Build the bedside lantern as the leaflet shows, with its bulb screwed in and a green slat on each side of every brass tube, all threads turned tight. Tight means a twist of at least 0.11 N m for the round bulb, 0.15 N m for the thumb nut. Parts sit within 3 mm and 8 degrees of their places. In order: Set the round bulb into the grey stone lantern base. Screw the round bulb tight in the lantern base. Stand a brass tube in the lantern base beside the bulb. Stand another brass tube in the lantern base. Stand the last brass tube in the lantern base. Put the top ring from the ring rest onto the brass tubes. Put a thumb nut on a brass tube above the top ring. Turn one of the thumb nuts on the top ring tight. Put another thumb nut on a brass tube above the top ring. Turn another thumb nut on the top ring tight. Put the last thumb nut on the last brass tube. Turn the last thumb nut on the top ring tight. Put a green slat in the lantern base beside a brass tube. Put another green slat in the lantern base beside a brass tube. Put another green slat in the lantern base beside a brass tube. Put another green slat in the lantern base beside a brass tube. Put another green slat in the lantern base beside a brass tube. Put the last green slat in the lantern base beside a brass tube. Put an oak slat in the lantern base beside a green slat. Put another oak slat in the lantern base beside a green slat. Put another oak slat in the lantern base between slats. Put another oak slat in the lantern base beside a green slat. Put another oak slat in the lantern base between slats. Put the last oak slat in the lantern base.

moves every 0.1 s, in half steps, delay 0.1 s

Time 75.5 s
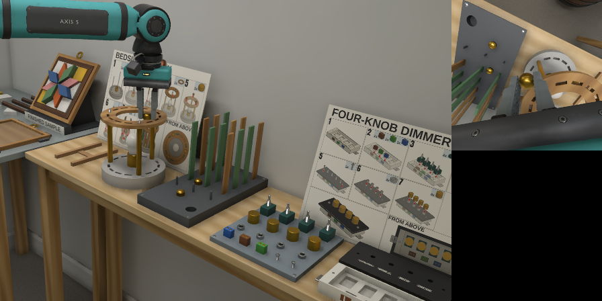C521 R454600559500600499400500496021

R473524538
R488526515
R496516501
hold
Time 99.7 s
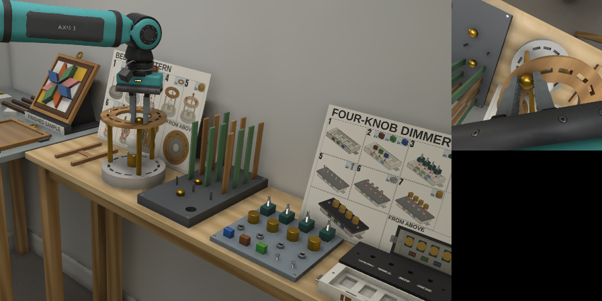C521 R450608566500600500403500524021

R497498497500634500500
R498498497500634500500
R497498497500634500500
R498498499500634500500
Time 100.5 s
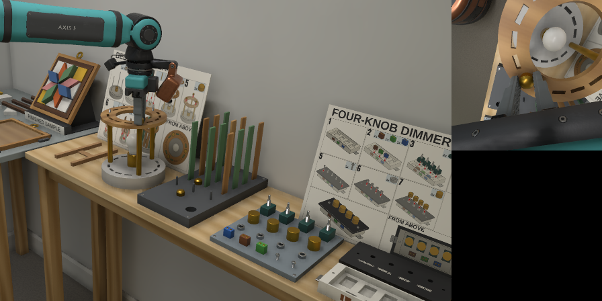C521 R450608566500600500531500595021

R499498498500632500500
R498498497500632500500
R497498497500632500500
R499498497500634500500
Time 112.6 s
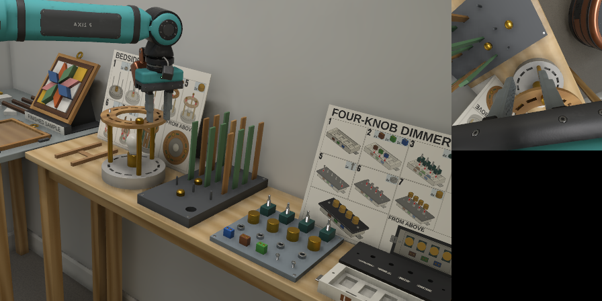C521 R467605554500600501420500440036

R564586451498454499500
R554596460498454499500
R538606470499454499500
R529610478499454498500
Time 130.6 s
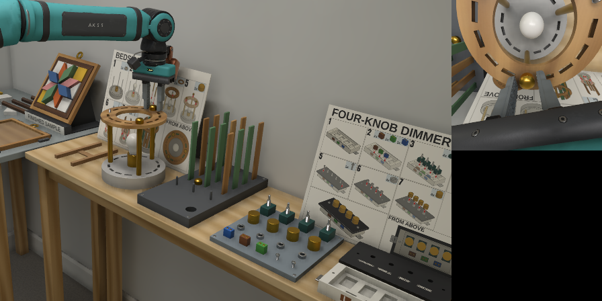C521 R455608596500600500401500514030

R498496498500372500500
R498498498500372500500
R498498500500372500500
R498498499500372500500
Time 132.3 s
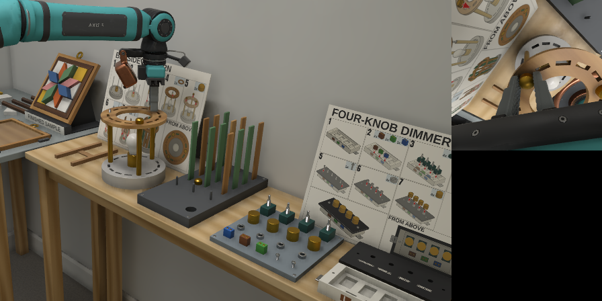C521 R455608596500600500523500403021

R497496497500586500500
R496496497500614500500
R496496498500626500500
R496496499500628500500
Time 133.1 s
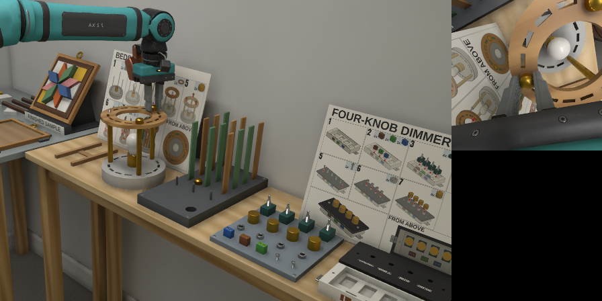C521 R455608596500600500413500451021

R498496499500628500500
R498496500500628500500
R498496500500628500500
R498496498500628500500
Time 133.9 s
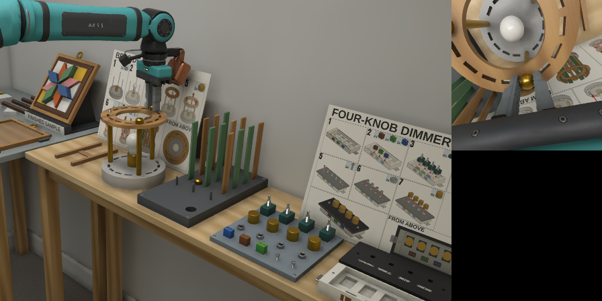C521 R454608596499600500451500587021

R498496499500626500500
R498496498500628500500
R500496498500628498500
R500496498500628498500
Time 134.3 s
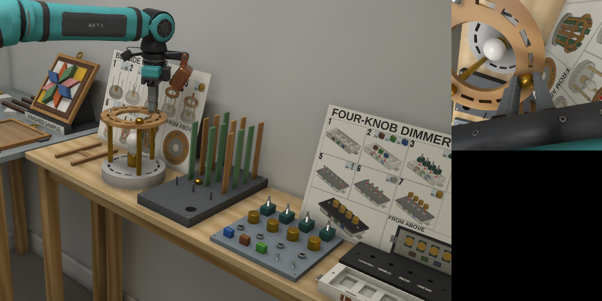C521 R454608596499600501527500596021

R499496498497628499500
R499496498500628500500
R499496496500628500500
R498496496500626500500
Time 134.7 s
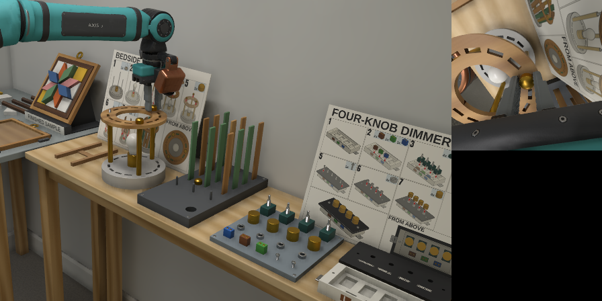C521 R455608596500600501587500549021

R499496497499626502500
R499496496498628502500
R498496496498620502500
R497496496498584500500
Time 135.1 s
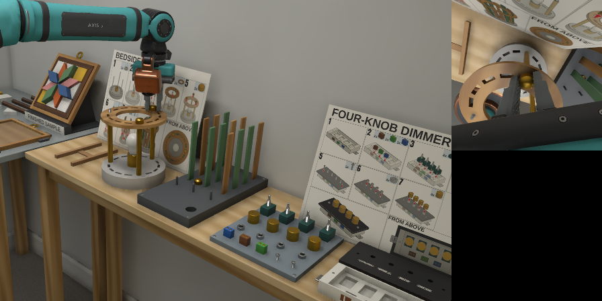C521 R455608596500600500594500465021

R497496497500542500500
hold
hold
hold
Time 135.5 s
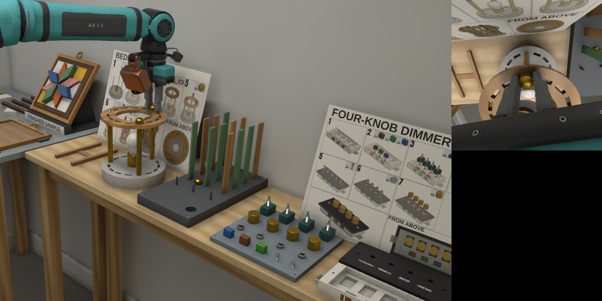C521 R455608596500600500586500449021

R498496497500500500510
hold
hold
hold
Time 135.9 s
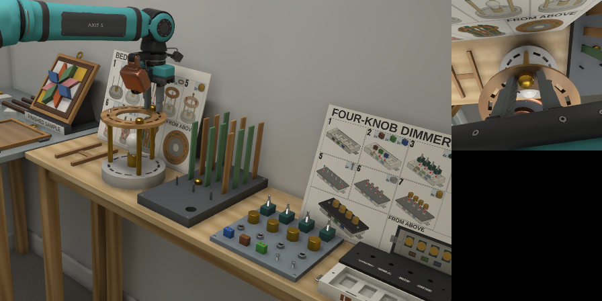C521 R455608596500600500586500448031

R497498499500492500500
R497498499500456500500
R497498499500414500500
R497498499500386500500
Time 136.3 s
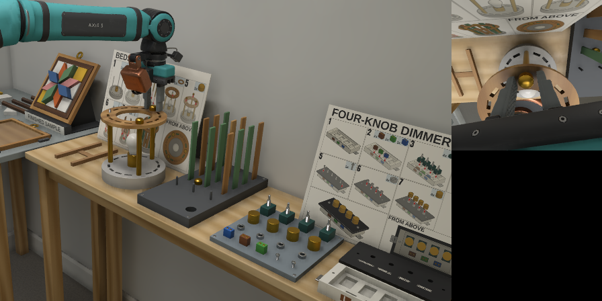C521 R455608596500600500592500461031

R497498499499376498500
R496496499500374498500
R496496500500372498500
R496496499500372500500
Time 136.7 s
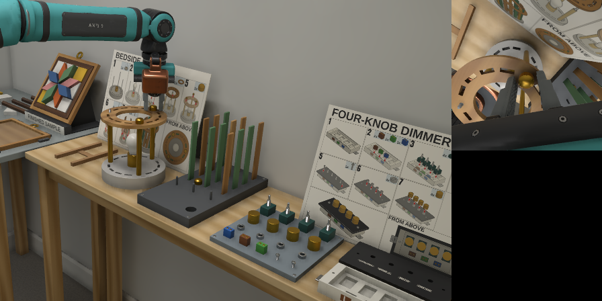C521 R455608596500600500594500535031

R498498499500372500500
R498498499500372500500
R497498500500372500500
R497496499500372500500
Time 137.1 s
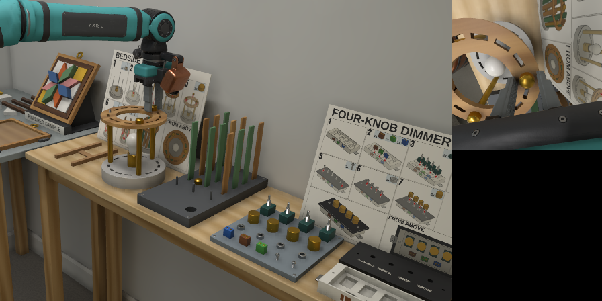C521 R455608596499600500541500591031

R497496499502372499500
R498496498502374498500
R498498498500374498500
R496498499500372500500
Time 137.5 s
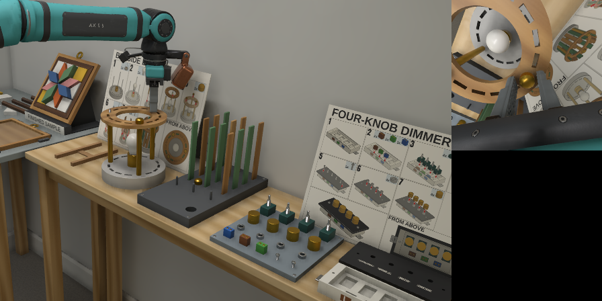C521 R455608596500600500465500594031

R497498501500372500500
R497496500500372500500
R499496499500374500500
R496496498500374500500
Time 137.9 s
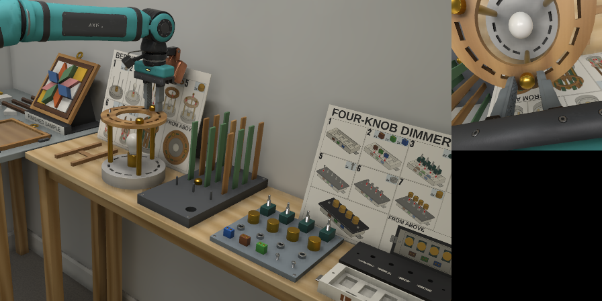C521 R455608596500600500409500542031

R497498499500372500500
R498498498500372500500
R498498500500372500500
R498498499500372500500
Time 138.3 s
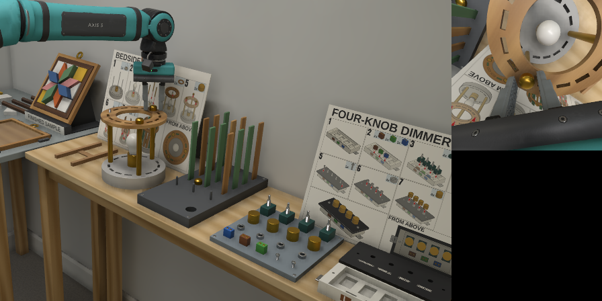C521 R455608596500600500406500465031

R498496499500372500500
R498496499500374500500
R497496500499374501500
R497498499498374501500
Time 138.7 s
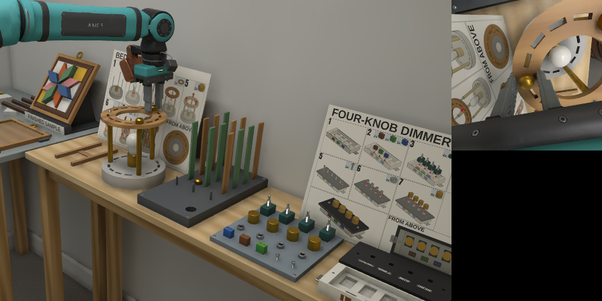C521 R455608596500600500458500409031

R497498499500380500500
R498498498500416500500
R496496498500456500500
hold
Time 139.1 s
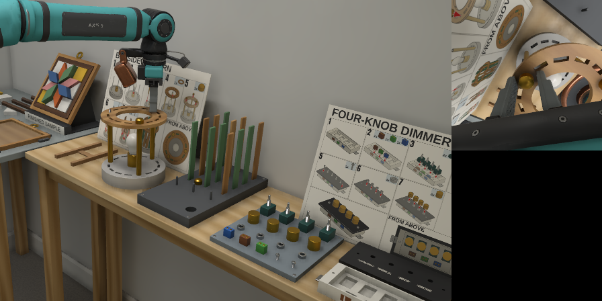C521 R455608596500600500520500402031

R498498500500498500480
hold
hold
hold
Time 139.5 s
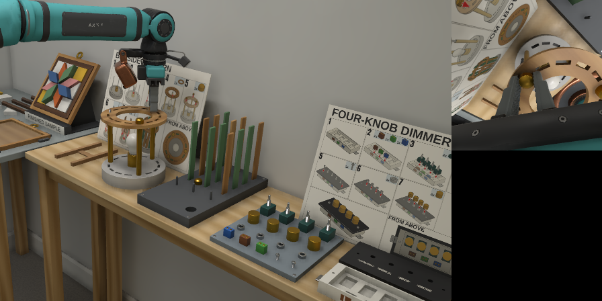C521 R455608596500600500523500403021

R499498498500508500500
R499498498500544500500
R498498498500586500500
R498498498500614500500
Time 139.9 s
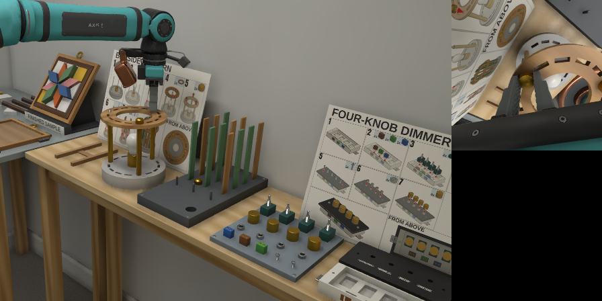C521 R455608596500600500501500400021

R498498498500626500500
R498498498500628500500
R497498499500630500500
R498498497500628500500
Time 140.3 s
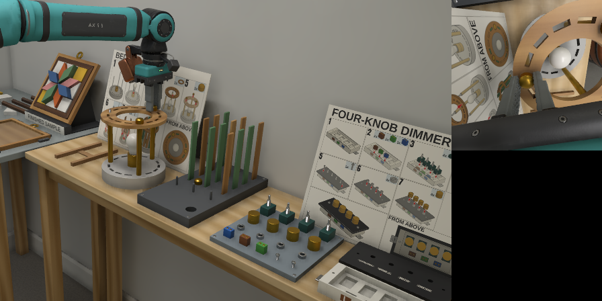C521 R455608596500600500431500428021

R497498497500628500500
R497498498500628500500
R497498497500630500500
R498498498500628500500
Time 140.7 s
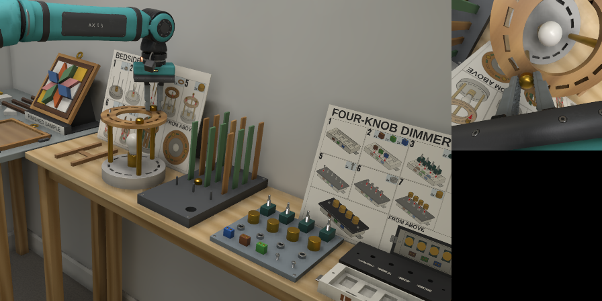C521 R455608596500600500400500498021

R498498498500628500500
R498498498500628500500
R497498497500628500500
R496498498500628500500
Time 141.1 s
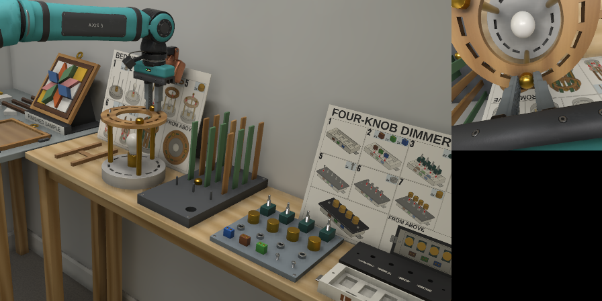C521 R455608596500600500427500569021

R497498497500628500500
R497498498499628502500
R496498498499628502500
R497498497500628500500
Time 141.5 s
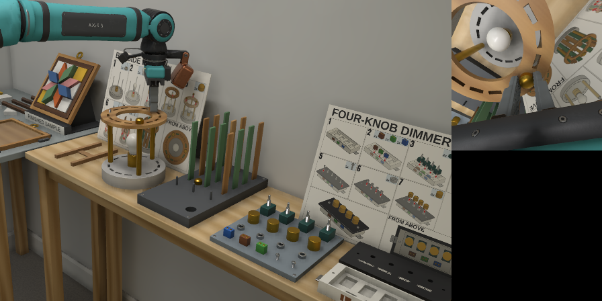C521 R455608596500600500497500600021

R498498498500628500500
R498498498500628500500
R497498499500628500500
R496498498500628500500
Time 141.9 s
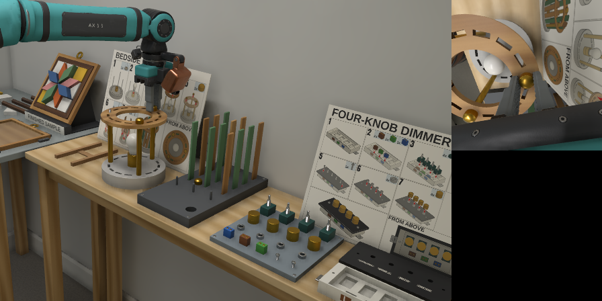C521 R455608596500600500569500573021

R497498497500628500500
R497498498500626500500
R496498498500626500500
R498498498500628500500
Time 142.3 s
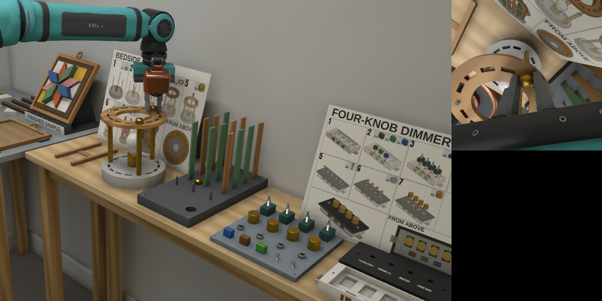C521 R455608596500600500600500503021

R498498498500620500500
R498498498500584500500
R497498499500542500500
hold
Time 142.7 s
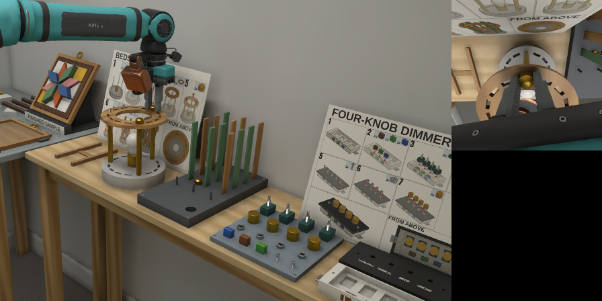C521 R455608596500600500586500450021

hold
hold
R497498499500500500510
R497498499500500500509
hold
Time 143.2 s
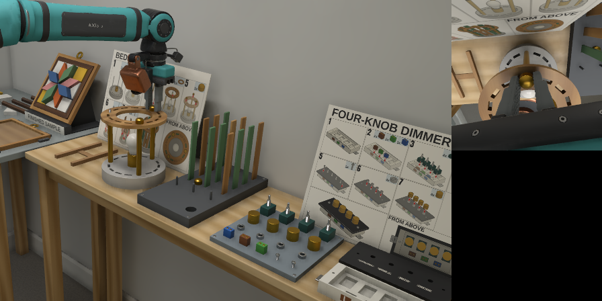C521 R455608596500600500586500449031

hold
R497496499500492500500
R499496498500456500500
R499496498500416500500
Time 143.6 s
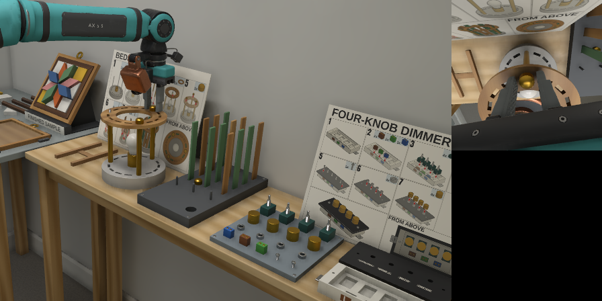C521 R455608596500600500590500456030

R497498499500386500500
R496498499500376500500
R496498499500372500500
R498496498500372500500
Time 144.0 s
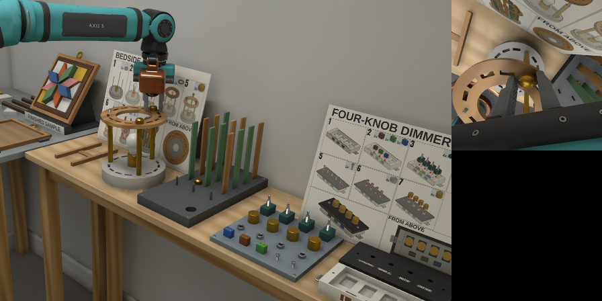C521 R455608596500600500597500526030

R499496498501372498500
R498496499501374498500
R496498499501374498500
R497498500500372500500
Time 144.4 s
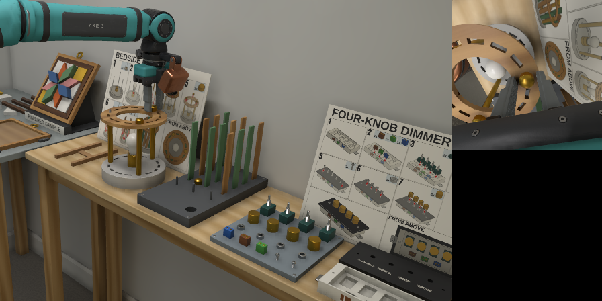C521 R455608596500600500550500586030

R497498499500372500500
R497496499500372500500
R498496498500374500500
R496496498500372500500
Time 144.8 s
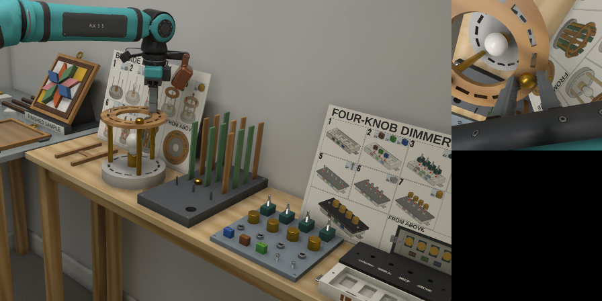C521 R455608596500600500474500597030

R498498499500372500500
R498498499502372501500
R498498499503374500500
R497496500502374499500
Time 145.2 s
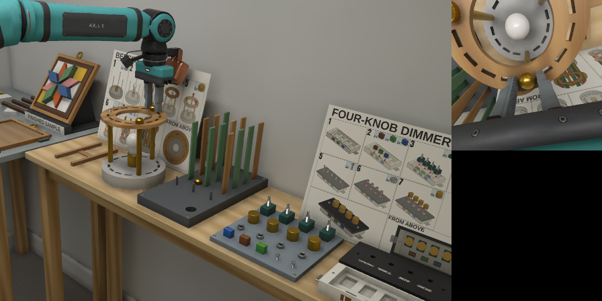C521 R455608596500600500414500550030

R497496499500372500500
R497496499500372500500
R498498498500372500500
R496498498500374500500
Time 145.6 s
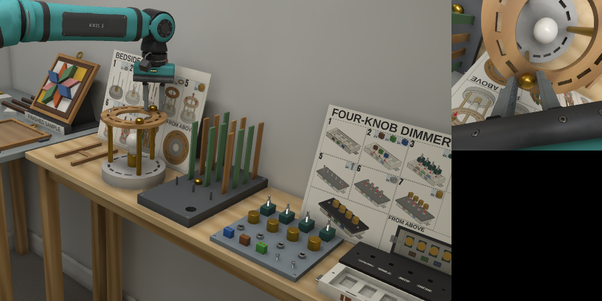C521 R455608596500600500403500475030

R496498499500372500500
R498498499500372500500
R498498499500372500500
R497496500500374500500
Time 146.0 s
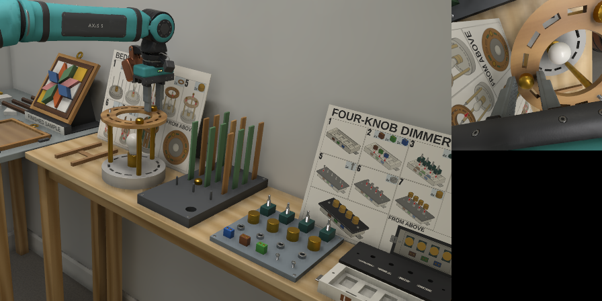C521 R455608596500600500449500414030

R497496499500374500500
R498496501500380500500
R498498500500416500500
hold
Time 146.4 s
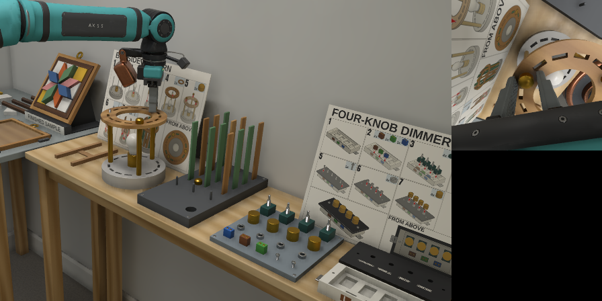C521 R455608596500600500517500402030

R496498497498488500500
R497496497498498500481
hold
R498496500
